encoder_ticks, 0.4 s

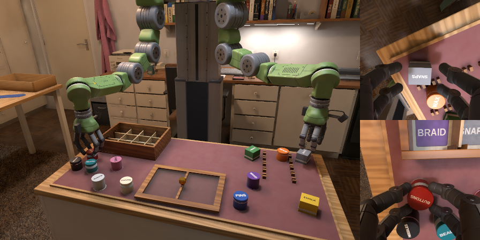R joints 9 19 35 43 139 120 41, 595 -277 876, 0 0 -100, 2 100 0, 24, tips 18 -20 147, 18 20 147, -18 21 146, -18 -20 147. L joints 48 -1 70 29 138 121 -115, 399 549 912, 0 0 -100, 91 -42 0, 54, tips 18 35 146, 18 -34 146, -18 -35 146, -18 35 146. Torso joints 761. Base. Camera 1302 341 1374, -87 -29 -40, -30 95 -3
2149,2263,2449,2542,3628,3419,2514,24,18,-20,147,18,20,147,-18,21,146,-18,-20,147,2592,2032,2847,2382,3620,3429,745,54,18,35,146,18,-34,146,-18,-35,146,-18,35,146,761,0,0,2048

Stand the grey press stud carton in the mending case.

2149,2263,2449,2542,3629,3419,2514,6,18,-14,145,18,12,144,-18,14,145,-18,-12,144,2592,2032,2847,2382,3620,3429,745,54,18,35,146,18,-35,146,-18,-35,146,-18,35,146,761,0,0,2048
